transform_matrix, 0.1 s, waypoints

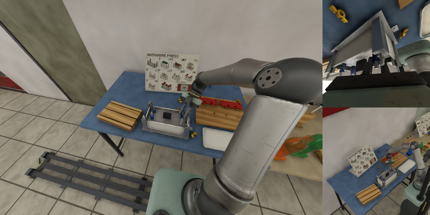R 414 125 934, -52 31 -79, -51 -86 0, 20. Base. Head 12 50. Camera 8 167 1449, 63 14 -76, 22 -98 0
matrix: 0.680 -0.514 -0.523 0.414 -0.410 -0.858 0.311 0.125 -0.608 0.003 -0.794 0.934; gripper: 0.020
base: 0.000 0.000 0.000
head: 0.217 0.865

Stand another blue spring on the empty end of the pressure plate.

matrix: 0.681 -0.514 -0.522 0.414 -0.410 -0.858 0.311 0.125 -0.607 0.002 -0.794 0.934; gripper: 0.000
